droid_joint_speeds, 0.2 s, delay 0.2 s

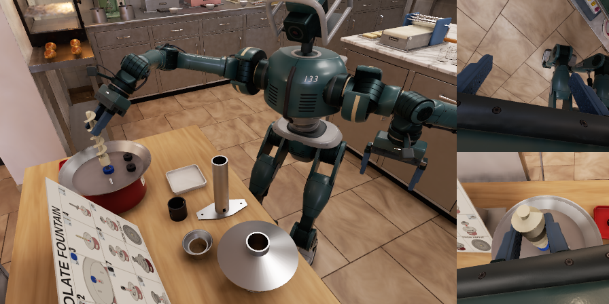R joints 110 54 -95 86 -116 68 51, 650 -363 263, 74 -19 -65, -24 -97 0, 32. L joints 147 93 -124 133 -76 108 -137, 279 359 151, 0 0 -100, 0 -100 0, 110. Torso joints 291. Base. Camera 1003 349 668, -66 -47 -58, -56 83 -2

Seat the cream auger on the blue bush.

[0.00, 0.00, 0.00, 0.01, 0.00, 0.00, 0.01, 0.75, 0.00, 0.00, 0.00, 0.00, 0.00, 0.00, 0.00, 0.00, 0.000, 0.000, 0.000, 0.00]
